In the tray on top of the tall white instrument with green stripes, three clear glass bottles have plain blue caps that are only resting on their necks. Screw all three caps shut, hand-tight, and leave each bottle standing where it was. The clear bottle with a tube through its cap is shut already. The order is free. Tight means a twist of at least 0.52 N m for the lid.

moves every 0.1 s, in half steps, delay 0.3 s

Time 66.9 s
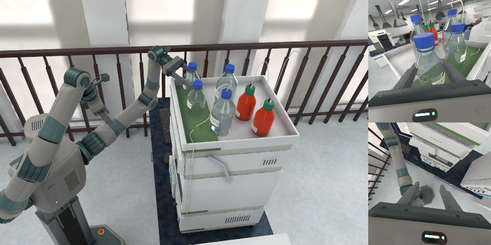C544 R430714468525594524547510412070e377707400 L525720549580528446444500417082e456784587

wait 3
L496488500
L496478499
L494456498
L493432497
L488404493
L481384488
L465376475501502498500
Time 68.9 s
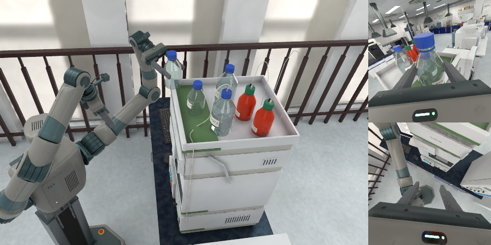C544 R430714469525594523547510412070e377707400 L498694529572527436432508427082e461759575

L380564407513532494500
L383570409515532495500e497526514
L387574410514532497500
L392580410514532497500
L397584408514530497500
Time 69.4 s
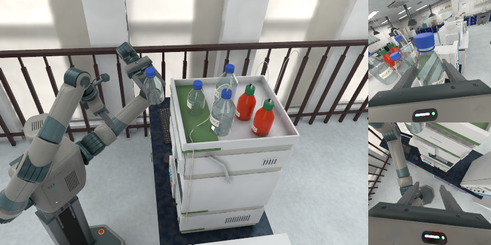C544 R430714468525594524547510412070e377707400 L475706510559530425420517443082e461763577

L403592408515528495500
L409596408515526495500
R495498502 L414602412512524496500
R492496510 L422602415512522496500e497524514
R491496518 L434598427510520497500e497528514
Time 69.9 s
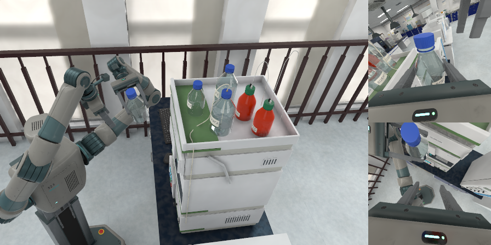C544 R430714469525594523547510412070e377707400 L457721494546535419412523460082e461767578

R489494523 L444586439508516497500
R489494522 L459564456505512498500
R492496516 L471544469
R493498508 L481524482
L489512489502502501500
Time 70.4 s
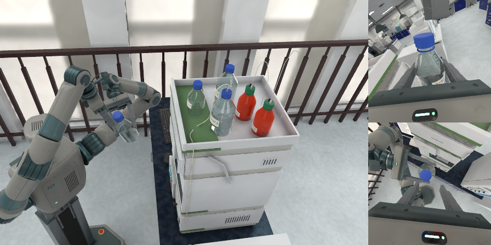C544 R430713471525594524547510412070e376706403 L443741478536540416408529474082e461770579

L493502495
hold
hold
hold
R500518504e501502496
